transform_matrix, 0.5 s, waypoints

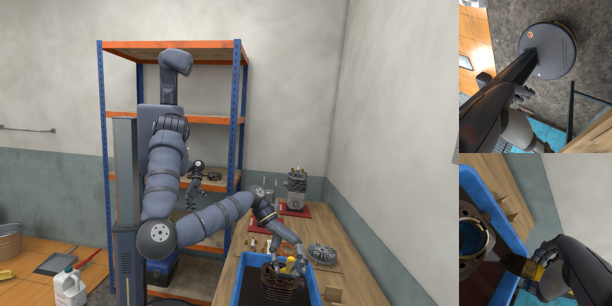R 401 -456 171, -18 -48 -86, 93 -37 1, 31, tips 16 25 124, 21 71 125, 4 70 125, -13 64 121, -28 88 110. L 198 150 119, 26 -88 -40, 57 -20 80, 96, tips 15 12 123, 21 -106 124, 4 -106 125, -13 -107 122, -28 -104 102. Base. Camera 116 -969 602, 20 96 -18, 98 -19 5
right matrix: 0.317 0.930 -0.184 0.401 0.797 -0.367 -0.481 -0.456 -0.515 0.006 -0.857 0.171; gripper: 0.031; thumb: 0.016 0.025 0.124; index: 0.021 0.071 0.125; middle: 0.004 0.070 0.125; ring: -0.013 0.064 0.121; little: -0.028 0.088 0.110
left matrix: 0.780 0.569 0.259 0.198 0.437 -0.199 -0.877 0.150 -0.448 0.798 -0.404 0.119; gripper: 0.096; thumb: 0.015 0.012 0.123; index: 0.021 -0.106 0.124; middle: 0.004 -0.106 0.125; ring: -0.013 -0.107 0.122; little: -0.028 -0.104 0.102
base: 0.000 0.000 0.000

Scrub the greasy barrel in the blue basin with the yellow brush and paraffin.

right matrix: 0.301 0.931 -0.207 0.388 0.761 -0.365 -0.536 -0.459 -0.574 0.004 -0.819 0.094; gripper: 0.016; thumb: 0.018 0.067 0.105; index: 0.021 0.044 0.116; middle: 0.005 0.055 0.119; ring: -0.012 0.060 0.120; little: -0.027 0.088 0.110
left matrix: 0.780 0.569 0.259 0.199 0.437 -0.199 -0.877 0.150 -0.448 0.798 -0.404 0.119
